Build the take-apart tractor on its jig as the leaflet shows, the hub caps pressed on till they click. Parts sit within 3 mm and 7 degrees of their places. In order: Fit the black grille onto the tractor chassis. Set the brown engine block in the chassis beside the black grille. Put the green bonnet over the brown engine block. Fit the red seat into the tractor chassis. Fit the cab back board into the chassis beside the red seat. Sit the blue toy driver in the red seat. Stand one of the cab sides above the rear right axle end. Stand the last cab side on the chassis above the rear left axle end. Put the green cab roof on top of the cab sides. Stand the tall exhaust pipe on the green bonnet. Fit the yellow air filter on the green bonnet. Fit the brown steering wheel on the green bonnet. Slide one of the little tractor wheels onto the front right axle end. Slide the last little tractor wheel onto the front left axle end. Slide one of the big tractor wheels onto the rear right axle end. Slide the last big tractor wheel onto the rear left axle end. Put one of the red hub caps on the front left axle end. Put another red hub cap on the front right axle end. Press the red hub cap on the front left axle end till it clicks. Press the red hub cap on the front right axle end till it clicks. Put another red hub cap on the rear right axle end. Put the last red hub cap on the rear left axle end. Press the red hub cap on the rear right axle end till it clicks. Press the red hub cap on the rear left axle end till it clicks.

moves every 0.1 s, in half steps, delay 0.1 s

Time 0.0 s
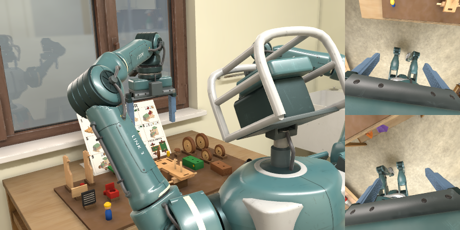C514 R568569508499600500590501544110e636536485 L487561480500600501590500544110e465524410

hold
R500496500 L500496500
R500484500e500484500 L500484500e500484500
R500468500e500466500 L500468500e500466500
R500456500e500458500 L500456500e500458500
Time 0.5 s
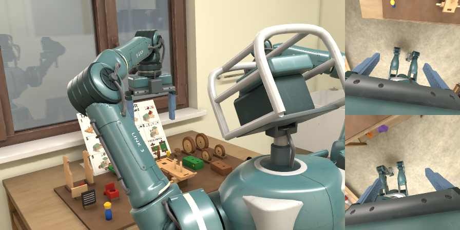C514 R568566508499600500590501544110e636534485 L486558480500600500590499544110e465522410

R500448500e497456500 L500448500e501458502
R500450500e497456500 L500450500e501458502
R500458500e500458500 L500458500e500458500
R500460500e500458500 L500460500e500458500
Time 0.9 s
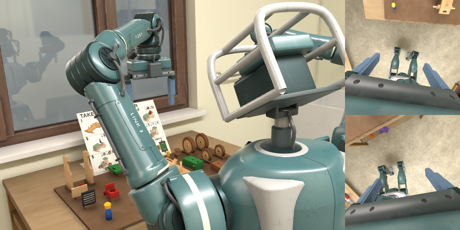C514 R568555508499600500590501544110e635525485 L486547480500600500590500544110e465513410

R500460500e500458500 L500458500e500458500
R500460500e500460500 L500460500e500458500
R500460500e500460500 L500460500e500458500
R500462500e501460502 L500462500e499460498
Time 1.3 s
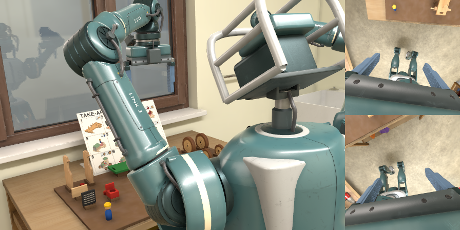C514 R568546508499600500590501544110e635516485 L486538480500600500590500544110e465504410

R500472500e504462502 L500472500e496460498
R500486500e503478500 L500486500e496476498
L500498500
hold
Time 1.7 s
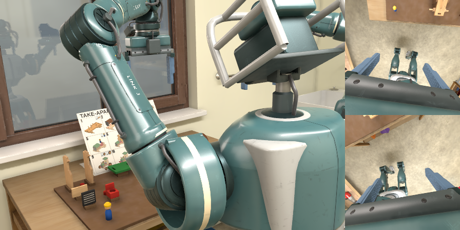C514 R568542508499600500590501544110e636508485 L487533480500600501590500544110e465496410

hold
hold
hold
B504497501
B509493502
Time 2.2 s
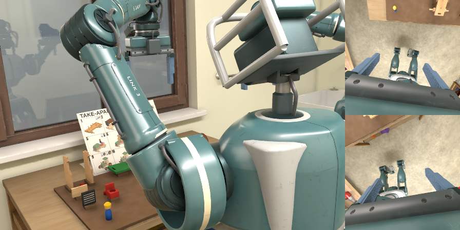C514 R567541508499600500590501544110e636508485 L486533480500600501590499544110e465497410

B515488504
B520484505
B525480506
B529477507
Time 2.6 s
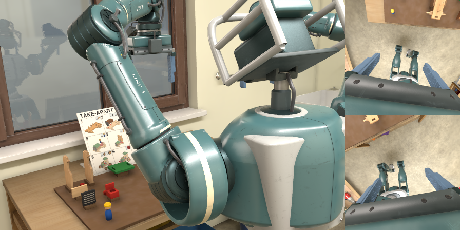C514 R568541517499600500589500545110e637508493 L487533488500600501589499545110e466496416

B533473509
B536471509
B540469510
B543467511
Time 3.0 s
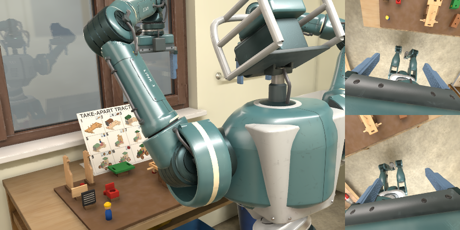C514 R569541536499600500588500548110e638508513 L489533505500600501588499548110e470497432

B545464512
B545463511
B547463511
B547463512
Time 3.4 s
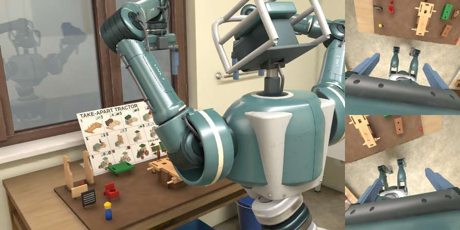C514 R570541561499600500586501551110e639508540 L491533527500600501586499551110e474497453

B546463512
B545464512
B544465511
B542467510
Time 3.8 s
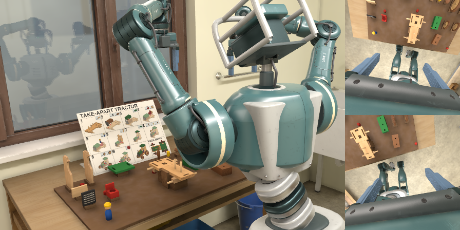C514 R569541587499600500584501554110e639508568 L492533550500600501584500554110e477497476

B539470510
B536472509
B531475508
B527478507
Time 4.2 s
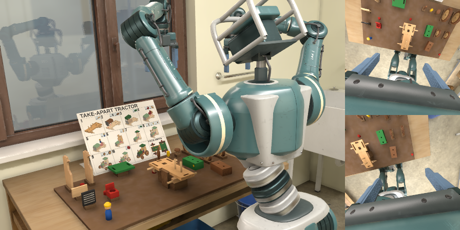C514 R568541608499600500583501556110e639508592 L491533569500600500583500556110e480496495

B522482506
B518486504
B513490503
B508494502
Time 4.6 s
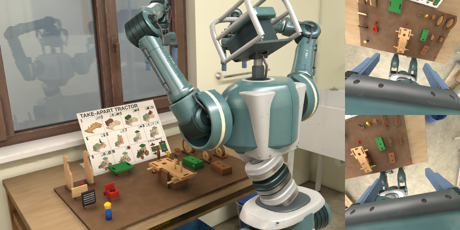C514 R567541620499600500582501558110e638508607 L491533580500600500582500558110e481496506

hold
hold
hold
hold
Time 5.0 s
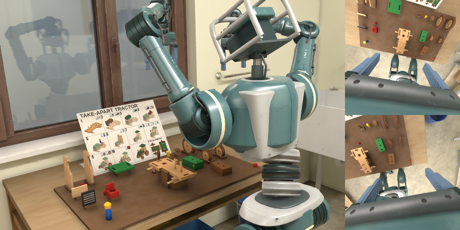C514 R567541621499600500582501558110e638508609 L491533581500600501582500558110e481496508

R494504499498500501500
R489506496496500505500
R482510493493502510500
R476512491491504514500
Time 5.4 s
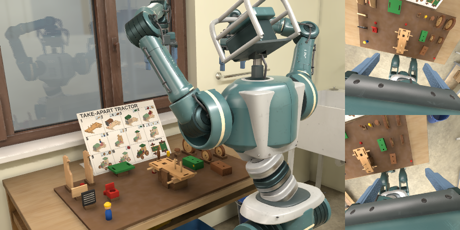C514 R565542620497600498582504558110e638509610 L491533581500600501582500558110e481496508

R468514487489504518500
R461514484486504521500
R456514481482506523500
R451514477479510526500
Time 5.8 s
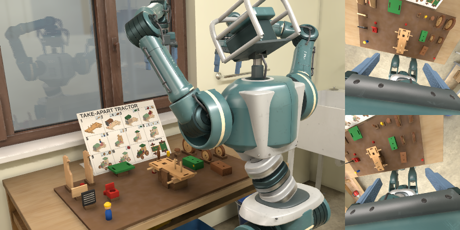C514 R558545617483598489582521554110e638512613 L491533581500600501582500558110e481496508

R448510474474512529500e508520514
R444504472471514531500e510522513
R441498471469516533500e510526517
R440492473465520536500e512530519
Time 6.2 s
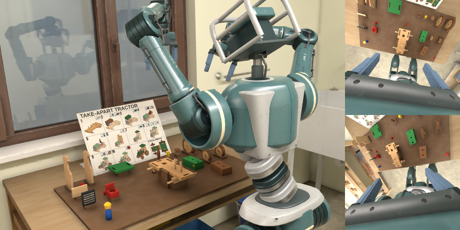C514 R546547611461588473579547539110e639516616 L491533581500600501582499558110e481497508

R439484475459524535500e513532518
R443476480456526535500
R445468486452530536500
R449462498446534535500
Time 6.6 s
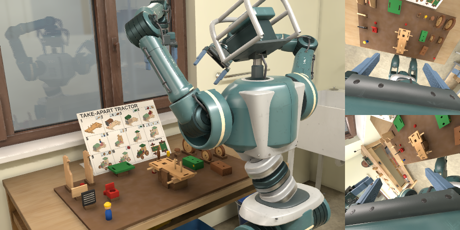C514 R533543606434563459567574506110e642523620 L491533581500600501582499558110e481497508

R453456510443536535500
R461454524439538533500
R470456540437542529500
R479460556434544529500
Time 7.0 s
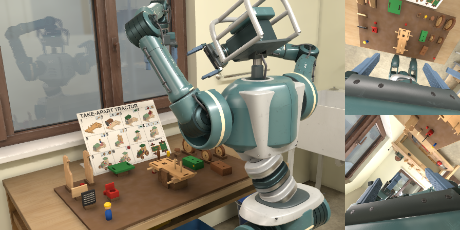C514 R523534610412525461542579455110e645531623 L491533581500600501582499558110e481497508

R490466570433546527500
R499478586429548525500
R508490594427548522500
R513500598420550520500
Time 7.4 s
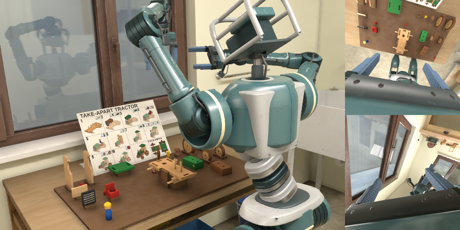C514 R522527626401493490506547412110e649541624 L491533581500600501582500558110e481497508

R510508597408546516500
R498518584396540515500
R483524565391534514500
R475530543394528512500
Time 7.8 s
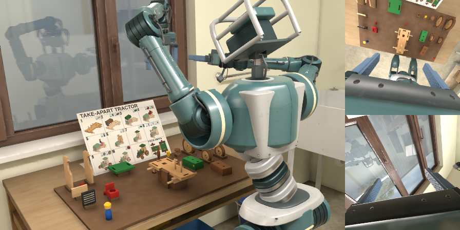C514 R522530645405490530474474407110e650544626 L491533581500600501582500558110e481497508

R475538526399526508500
R477548512402526506500
R481562502404530502500e454470509
R489574496406536498500e456472508
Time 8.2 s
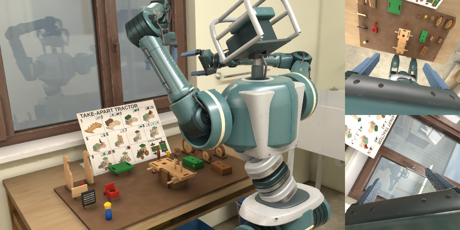C514 R517539651413515546463417458110e640540629 L491533581500600501582500558110e481497508

R501588492406542495500e456482508
R516606491406548490500e460494510
R529614486410554487500e466502511
R540612480418558484500
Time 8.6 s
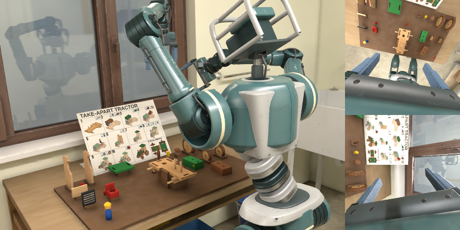C514 R518560649430554547458416534110e631536630 L491533581500600501582500558110e481497508

R548606474427558479500
R553596471436556478500
R552584466445552476500
R553572463451548474500
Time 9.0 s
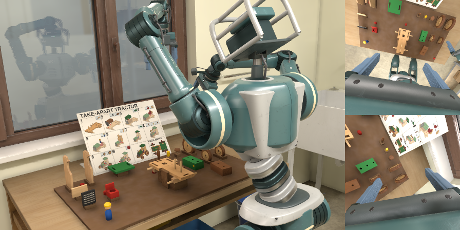C514 R528582643458585533474455585110e626538632 L491533581500600501582500558110e481496508

R550558463459544475500e483518508
R545546464467540475500e486518508
R539536466472534476500e485514506
R533526471477528479500e491508504
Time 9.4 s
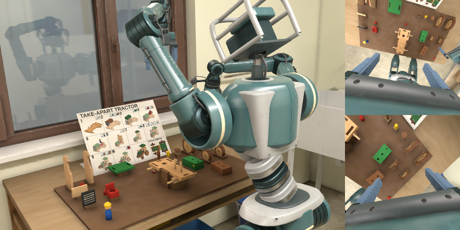C514 R538594635484598514499486599110e622541634 L491533581500600501582500558110e481497508

R528520474482524483500e491512504
R524514479486518485500
R518510484489512488500
R510506490494508492500
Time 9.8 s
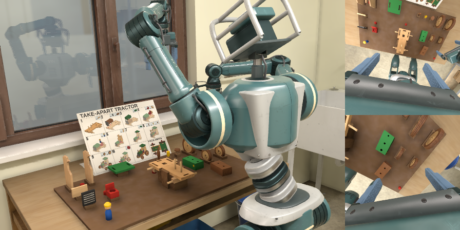C514 R544599630497600503514498599110e620544635 L491533581500600501582500558110e481497508

R504502495498504497500
hold
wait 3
R500500503
hold
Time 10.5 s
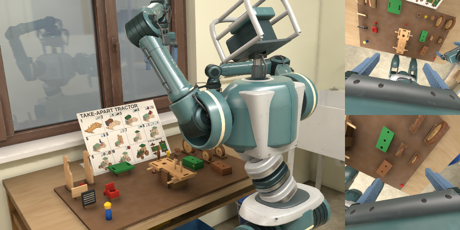C514 R545599629500600501517500599110e620544635 L491533581500600501582500558110e481497508

hold
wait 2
L504502502502498499500
L509502508505496494500
L516502515509494488500
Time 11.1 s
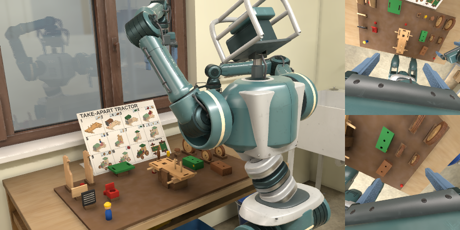C514 R545599629500600501517499599110e620544635 L491533581501600501581499558110e481497508

L523504521511492484500
L529504523512490479500
L536502528514486472500e489506498
L542498533516480468500
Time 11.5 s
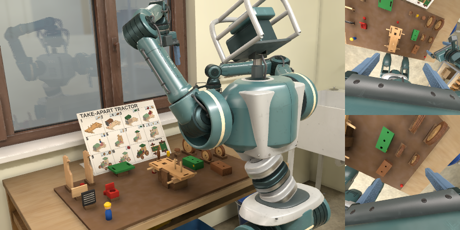C514 R545599629500600501517499599110e620544635 L496534585512599509577485562110e478498508

L550490537517476462500
L553482541516474458500
L554474542516470451500
L555464544515466444500e478514491
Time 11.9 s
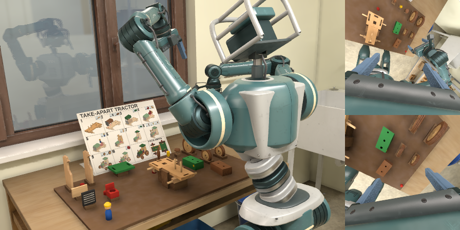C514 R545599629500600501517499599110e620544635 L506532593535590525557458570110e475500508

L551450545511464437500e478514491
L545438547508460430500
L533428545504458425500
L518418544499456418500
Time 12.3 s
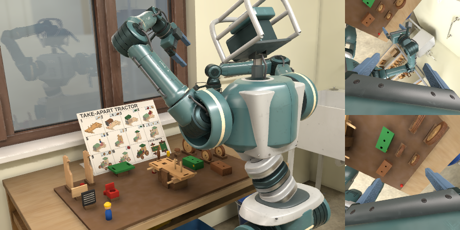C514 R545599629500600501517499599110e620544635 L517522603562564546511435576110e470503506

L501412544493454410500
L481410542488454407500
L460414540483456403500
L439420538481456397500
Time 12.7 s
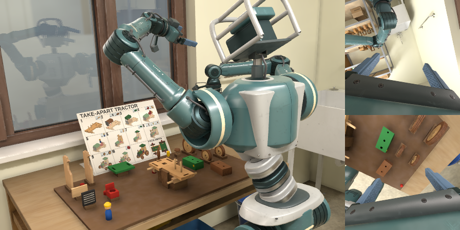C514 R545599629500600501517499599110e620544635 L518503613570522568447453570110e464508504

L415436536477456395500
L395452530474458392500
L385474523474460392500
L376500517472460391500
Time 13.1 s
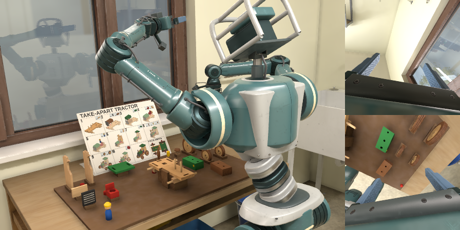C514 R545599629500600501517499599110e620544635 L500489620546486588416523548110e458514501

L371526511470460390500
L373550500470460390500
L377572489470460393500
L390592480471460397500
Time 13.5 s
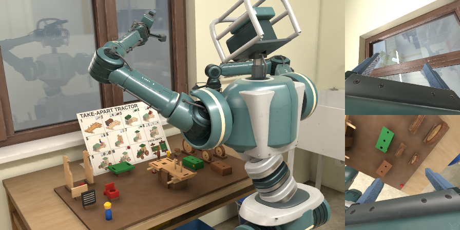C514 R545599629500600501517500599110e620544635 L473494622503485599455588515110e453521497

L406606468470458403500
L422616456468456407500
L437624445467456412500
L449628435466454418500e486530481
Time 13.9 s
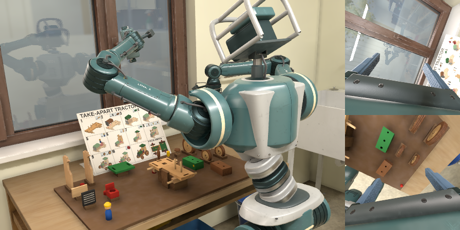C514 R545599629500600501517500599110e620544635 L452516615472517594529595492110e450527492

L458630424467452425500e486532481
L468630414465452429500e488532477
L474628405464450435500e489532476
L478626399462448439500e489534476
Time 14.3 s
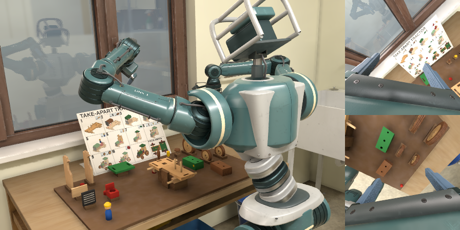C514 R545599629500600501517500599110e620544635 L443544598464557573580560493110e447534487

L477626392461446441500
L477628385459446445500
L479624381460446450500
L482610389463448457500
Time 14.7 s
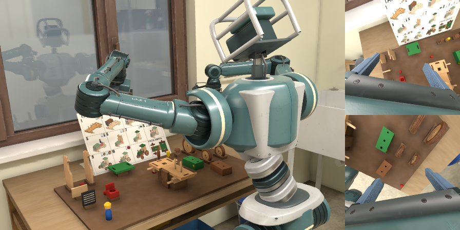C514 R545599629500600501517500599110e620544635 L439572575474588540596521518110e445542480

L489592401468456467500
L494576415473464473500
L496558431477472479500
L498544447481478484500
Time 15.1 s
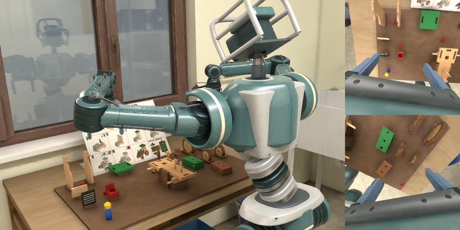C514 R545599629500600501517500599110e620544635 L437592553491599511588502547110e445550472

L500530463487484490500
L500516480494490495500
L501508492498496497500
hold
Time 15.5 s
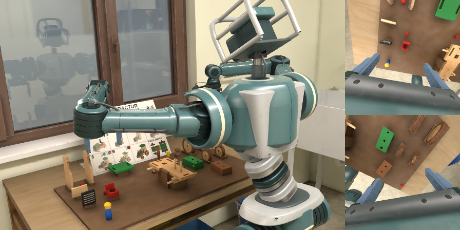C514 R545599629500600501517499599110e620544635 L436600544499600501582500558110e446553469

L498500501
hold
hold
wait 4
L492514496500500500460
